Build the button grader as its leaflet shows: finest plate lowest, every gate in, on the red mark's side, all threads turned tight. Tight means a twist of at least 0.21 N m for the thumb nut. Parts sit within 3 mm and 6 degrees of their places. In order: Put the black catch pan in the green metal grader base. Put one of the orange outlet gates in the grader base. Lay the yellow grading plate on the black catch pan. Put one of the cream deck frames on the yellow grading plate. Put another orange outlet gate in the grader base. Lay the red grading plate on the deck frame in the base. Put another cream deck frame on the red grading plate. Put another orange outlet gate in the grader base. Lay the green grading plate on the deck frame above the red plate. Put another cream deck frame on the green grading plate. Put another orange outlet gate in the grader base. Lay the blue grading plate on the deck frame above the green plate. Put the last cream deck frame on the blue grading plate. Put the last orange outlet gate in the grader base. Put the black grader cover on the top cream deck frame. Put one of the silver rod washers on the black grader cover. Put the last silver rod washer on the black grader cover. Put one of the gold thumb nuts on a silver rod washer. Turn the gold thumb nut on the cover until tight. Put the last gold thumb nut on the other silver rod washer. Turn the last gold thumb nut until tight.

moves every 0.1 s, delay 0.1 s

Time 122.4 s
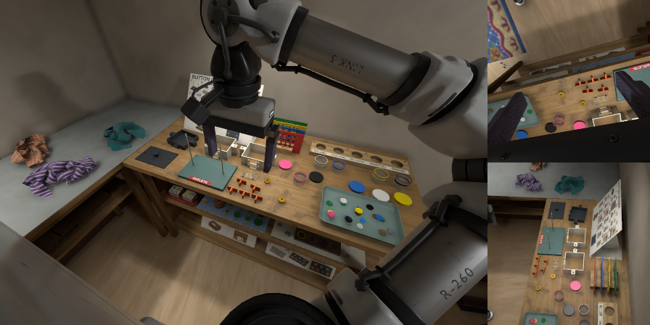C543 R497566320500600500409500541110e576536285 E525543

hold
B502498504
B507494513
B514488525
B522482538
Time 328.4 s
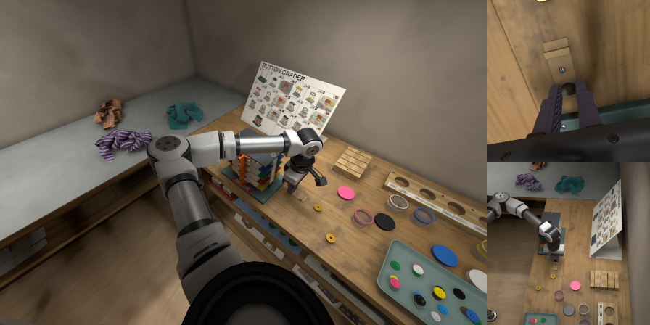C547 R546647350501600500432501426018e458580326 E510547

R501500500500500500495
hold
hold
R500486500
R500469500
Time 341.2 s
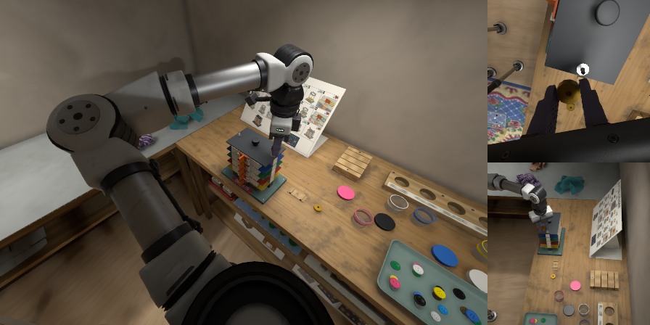C547 R524596349500600501522499598027e444547307 E510547

hold
R500503506
R499506511
R499509512
R500510510
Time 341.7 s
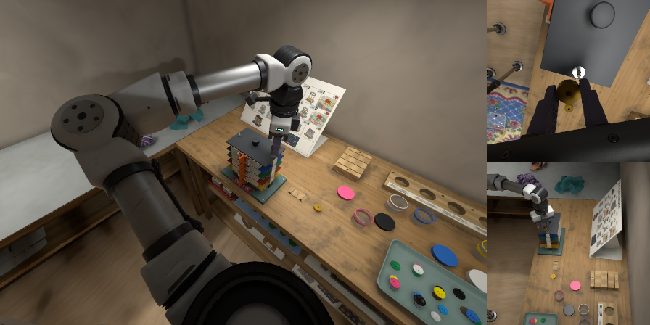C547 R524598352500600501522499598027e445548309 E510547

R500508507500499500500
R500505504
R500502502500500500500
hold
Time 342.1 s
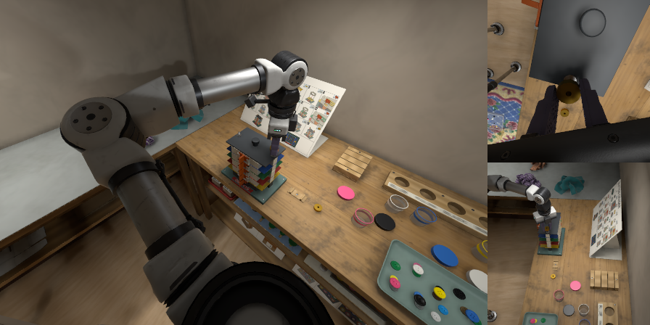C547 R524601355500600501521499598027e446549310 E510547

hold
hold
R500501500
R500504500
R500506500
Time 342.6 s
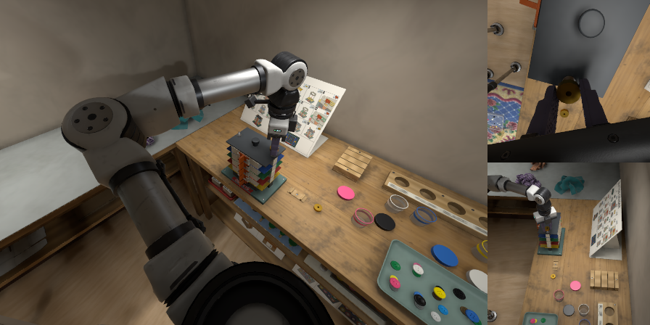C547 R524602355500600501522499598027e446550310 E510547

R500506500
R500505500
R500505500
R500504500
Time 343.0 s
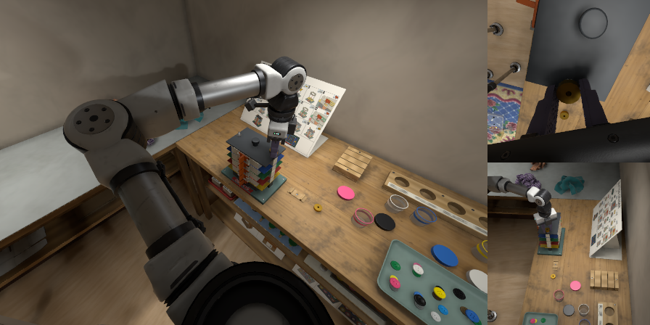C547 R524604355500600500522499598027e445551310 E510547

hold
hold
R500500500500524500500
R500501500500548500500
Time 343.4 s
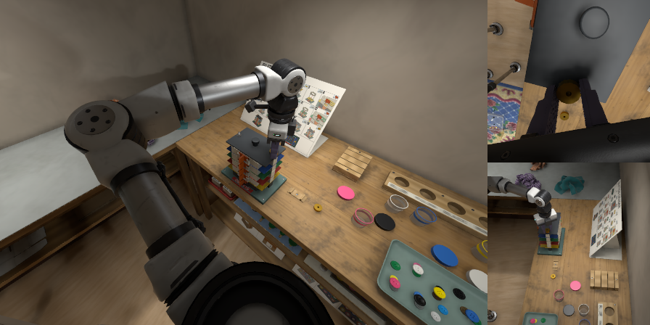C547 R524605355501600500533500594027e445552311 E510547

R500501500500558500500e498520506
R500501500500559500500
R500501500500559500500
R500501500500559500500
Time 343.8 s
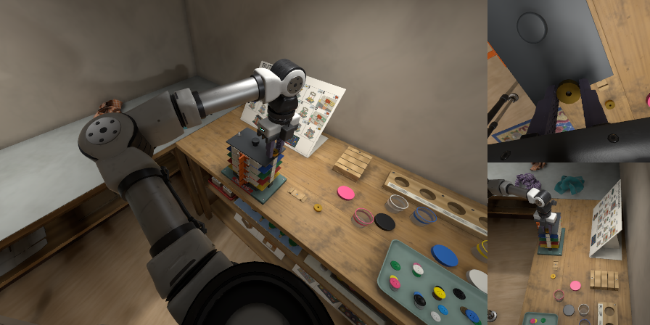C547 R524605355501600501593499537027e445559313 E510547

R500501500500559500500e499503500
R500501500500560500500
R500501500500560500500
R500501500500559500500e500497499
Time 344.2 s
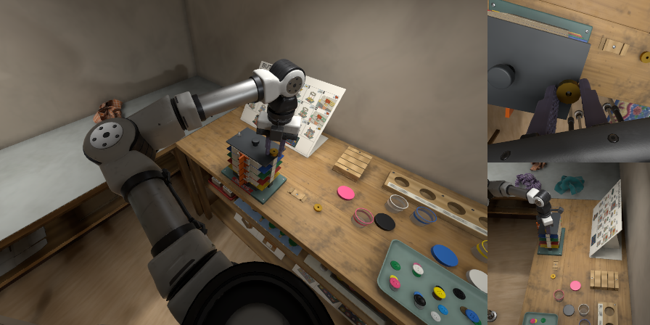C547 R524605355501600501593499464027e444561313 E510547

R500501500500559500500
R500501500500559500500
R500501500500559500500e500500500
R500501500500559500500e501494499
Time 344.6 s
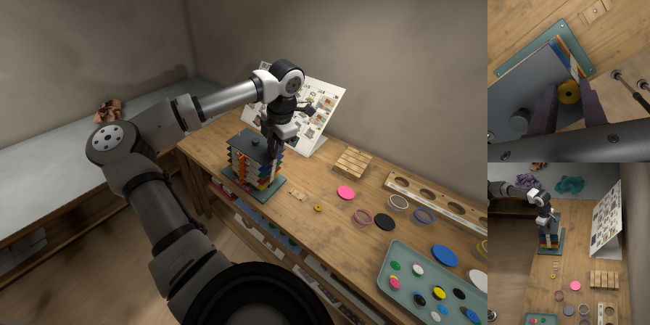C547 R524605355502600501524500403027e444562313 E510547

R500501500500560501500
R500501500500560501500e500499500
R500501500500559500500e501498500
R500501500500559500500
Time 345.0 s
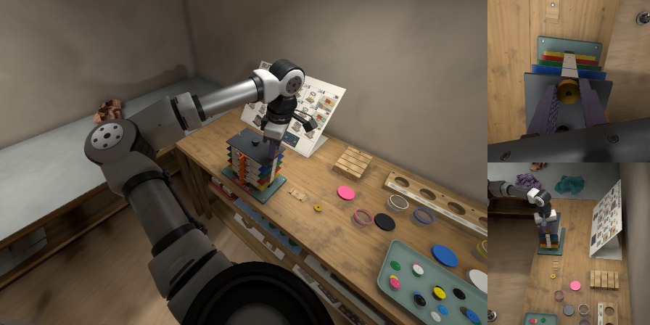C547 R524605355502600500442501418027e444561313 E510547

R500501500500559500500e501498500
R500501500500559500500
R500501500500559500500e501501501
R500501500500556500510e501495499
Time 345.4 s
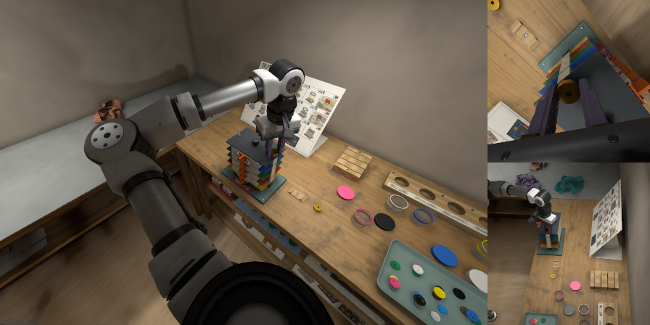C547 R524605355501600500401501490027e445562314 E510547

R500501500500536500500
R500501500500514500500
hold
hold
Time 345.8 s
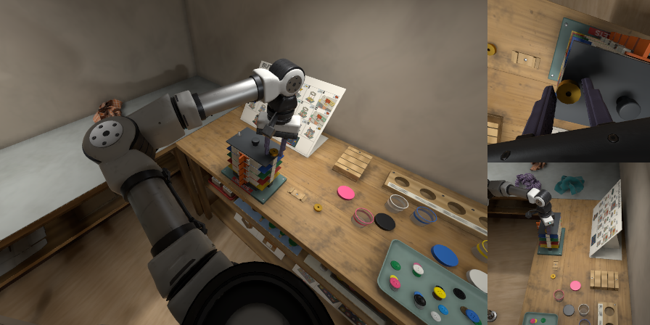C547 R524605355501600500402501522037e445560313 E510547

hold
R500500500500496500500
R500500500500476500500
R500500500500454501500
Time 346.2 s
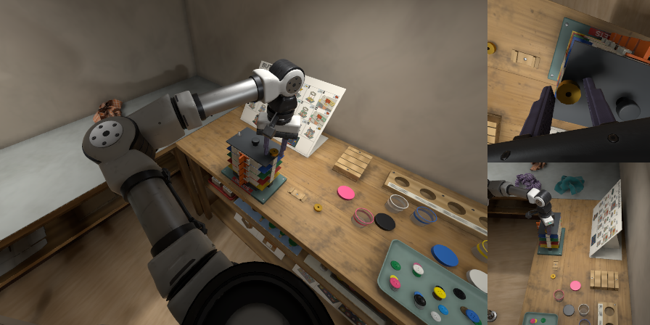C547 R524605355501600500400501509037e445559313 E510547

R500499500500443501500e501479494
R500500500500441500500
R500500500501441500500
R500500500501441500500
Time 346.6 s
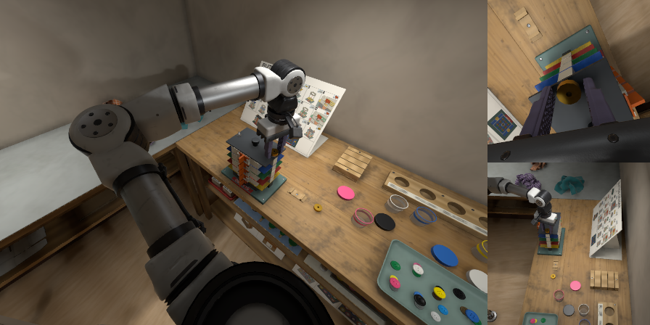C547 R524605355501600500427501432037e445551310 E510547

R500499500500441500500e500495498
R500500500500441499500
R500500500500441499500e499503500
R499500500500441500500e499501500
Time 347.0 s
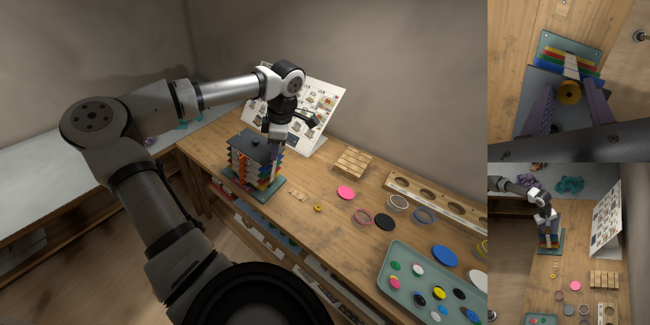C547 R524605355501600500503500400037e445549309 E510547

R500500500500441500500e500502501
R500500500500441500500e500502501
R500500500500441500500
R500500500500441500500e501501501
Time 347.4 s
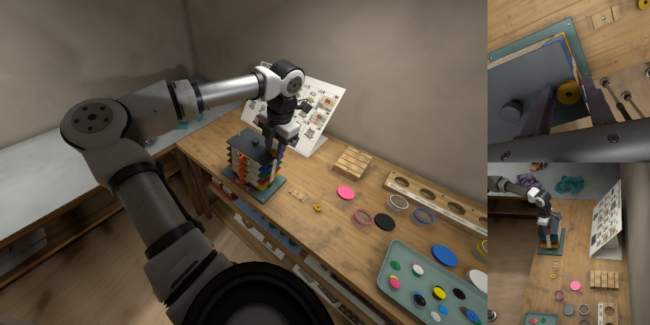C547 R524605355501600500578499437037e445549309 E510547

R500500500500440500500
R501500500500441500500e499505502
R500499500500441500500e500500500
R500500500500441500500e500503501
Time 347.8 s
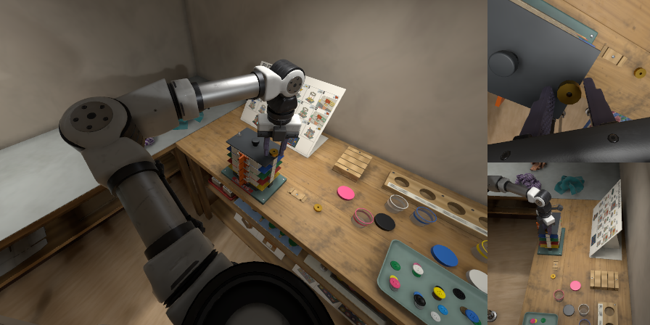C547 R524605355501600500598499517037e445550310 E510547

R499501500500440500500e500501500
R500500500500441500500e500499500
R500500500500441500500e500502501
R500500500500445500500
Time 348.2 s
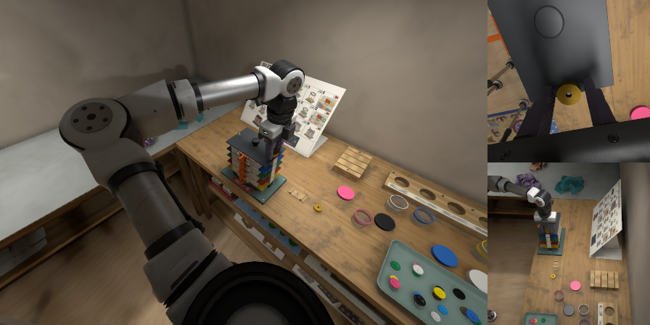C547 R524605355501600500551499586037e445550310 E510547

R500500500500464500500
hold
hold
hold
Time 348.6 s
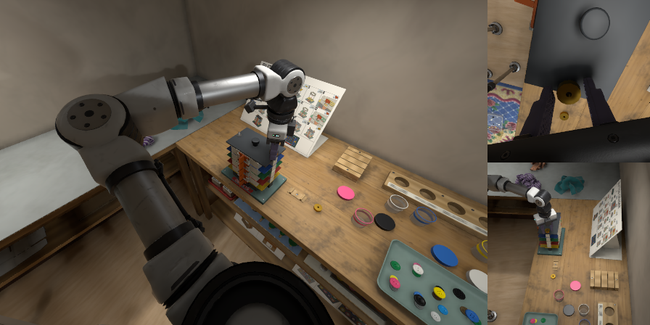C547 R524605355501600500522499598037e446548309 E510547

R500501500500500500480
hold
R500500500
hold
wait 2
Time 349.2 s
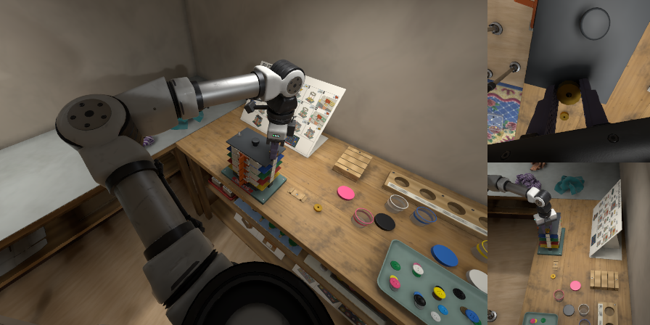C547 R524605355501600500522499598027e446548309 E510547

hold
hold
R500500500500513500500
R500500500500536500500
R500500500500553500500e498520507
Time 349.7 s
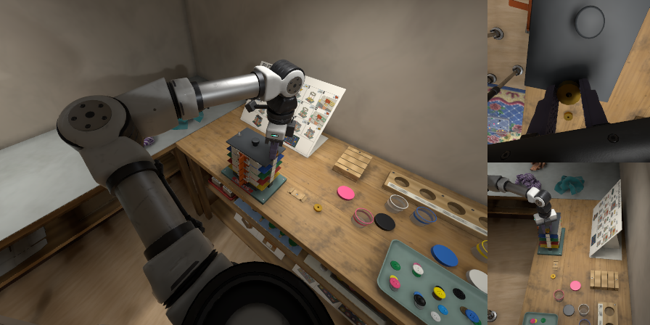C547 R524605355501600500543499590027e445550310 E510547

R500500500500558500500
R500500500500559500500
R500500500500559500500
R500500500500559500500
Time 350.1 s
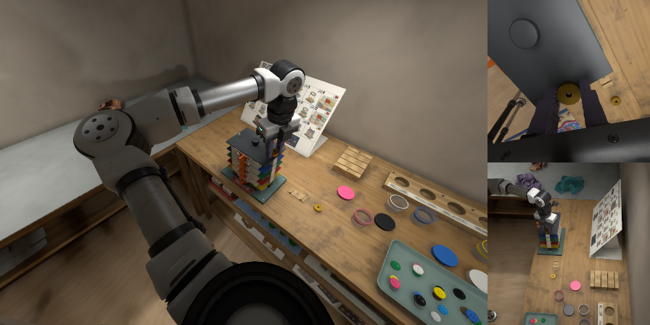C547 R524605355501600500596499527027e445557312 E510547

R500500500500559500500
R500500500500559500500e501508503
R500500500500559500500e500500500
R500500500500559500500
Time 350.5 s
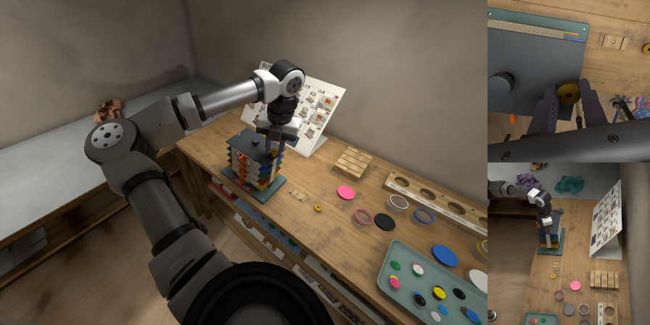C547 R524605355501600500584499445027e445561313 E510547

R500500500500560500500e500500500
R500500500500560500500e500497499
R499500500500559500500
R499500500500559500500e500500500
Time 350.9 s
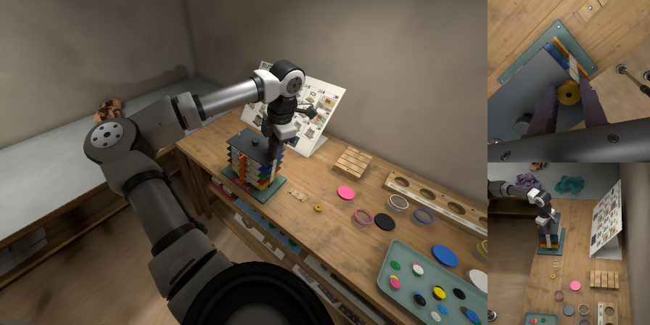C547 R524605355501600500513500401027e445561314 E510547

R499500500500559500500e500497499
R500500500500559500500
R500500500500559500500e500499500
R500500501500559500500e500495499
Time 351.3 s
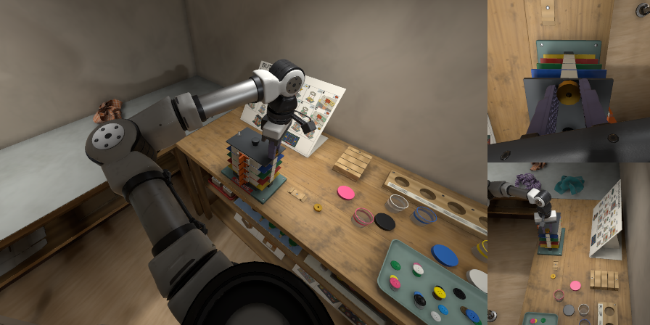C547 R524605355501600500434501425027e445562313 E510547

R499501501501559500500
R500501501501560500500e499503500
R500500501500560500500e500496499
R500500500500546501510
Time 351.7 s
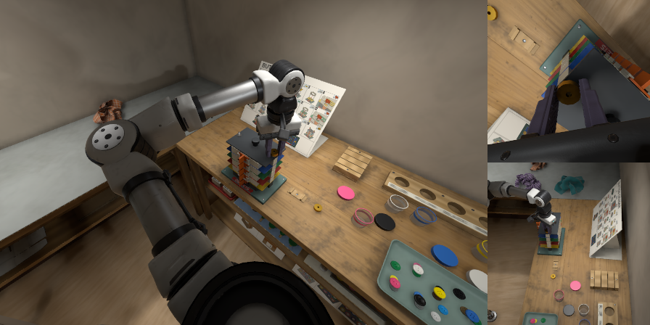C547 R524605355501600500400501491027e445562313 E510547

R500500500501523500500
R500500500500507500500
hold
hold
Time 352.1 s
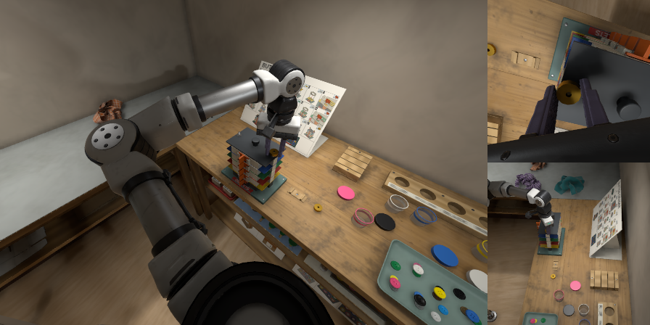C547 R524605355501600500402501522036e445562313 E510547

hold
R500500500500487500500
R500500500500464500500
R500500500500447500500
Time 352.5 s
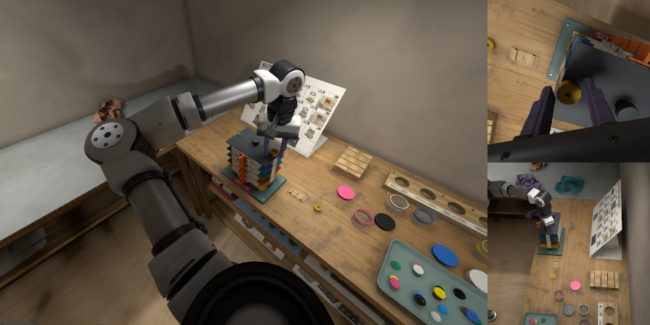C547 R524605355501600500400501499037e445560313 E510547

R500500500500442500500
R500500500500441500500
R499500500500441500500
R499500500500441500500
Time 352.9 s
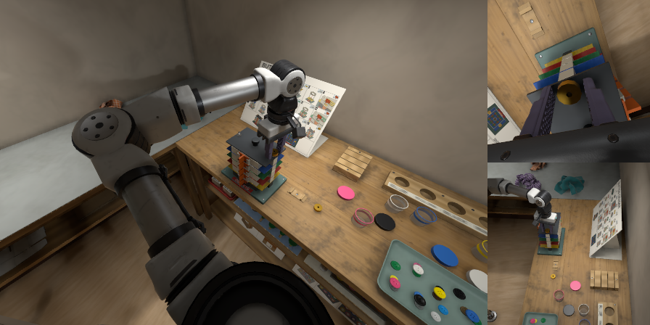C547 R524605355501600500434501425037e445553311 E510547

R500500500500441500500
R500500500500441500500e500495498
R500500500500441500500
R500500500500441500500e499504501
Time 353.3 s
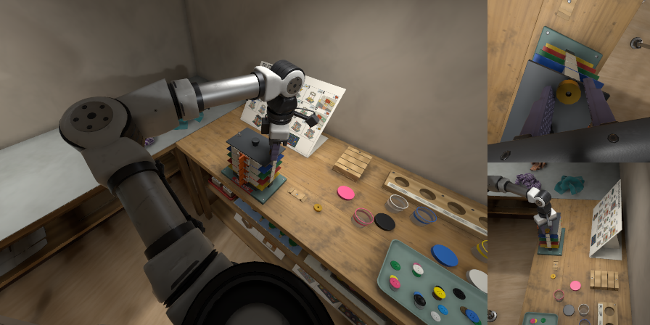C547 R524606355501600500514500401037e445549309 E510547

R500499500501440500500
R501500500500440500500e499505502
R500500500500441500500e500502501
R500501500500441500500e500498499
